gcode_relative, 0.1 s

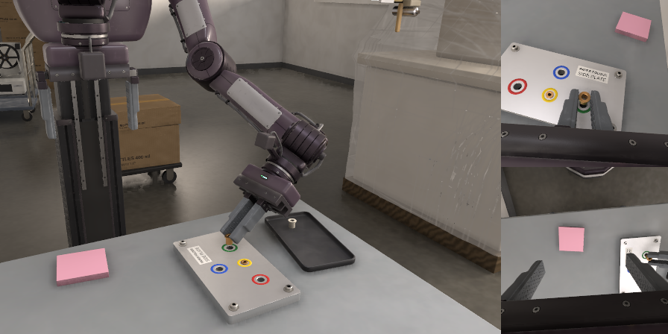R 504 -87 230, 0 0 -100, 0 100 0, 110. L 600 107 43, 14 -76 -63, -98 -19 2, 15. Camera 1201 -211 421, -81 47 -35, 49 87 3

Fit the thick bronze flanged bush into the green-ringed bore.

T1 G91 G1 X0.2 Y0.4 Z0.0
T2 G91 G1 X0.1 Y0.2 Z-0.5 A0.0 B0.0 C0.0 S12.7
